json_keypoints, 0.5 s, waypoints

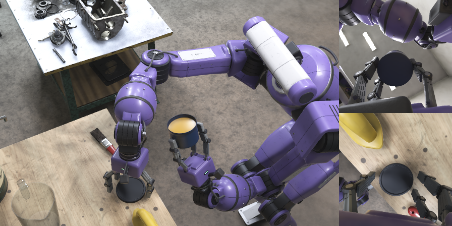R 714 11 19, 7 7 -99, 66 -76 0, 108. L 533 17 185, 12 -42 90, 93 36 4, 83. Camera 992 798 1335, -30 -58 -76, -88 47 0
{"right": {"points": [705.0, 3.2, 138.1, 671.7, 60.0, 18.9, 755.9, -37.1, 18.4]}, "left": {"points": [517.7, 67.3, 76.9, 580.4, 35.2, 186.8, 484.6, -1.6, 182.7]}}

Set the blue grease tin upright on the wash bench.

{"right": {"points": [642.0, -25.9, 311.7, 618.8, 54.0, 203.6, 704.2, -43.1, 191.5]}, "left": {"points": [517.7, 67.2, 78.2, 575.6, 33.4, 188.0, 489.1, 0.2, 184.2]}}
